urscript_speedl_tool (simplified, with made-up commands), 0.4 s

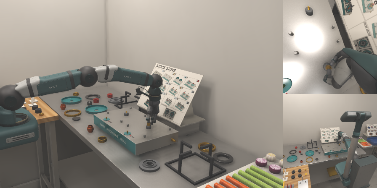R 48 596 1419, -27 80 -54, 36 60 71, 5, tips 17 33 106, 18 63 106, 7 44 67. Base. Camera 695, 0 29 96, 100 -1 0

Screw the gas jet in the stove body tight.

speedl(in_tool([0.002, -0.005, -0.008, -0.01, 0.10, 0.16]), a=5)
rq_move(227)
set_thumb([-0.006, -0.019, 0.005])
set_index([-0.002, 0.014, 0.002])
set_middle([0.000, 0.000, 0.000])
set_base([0.000, 0.000, 0.000])
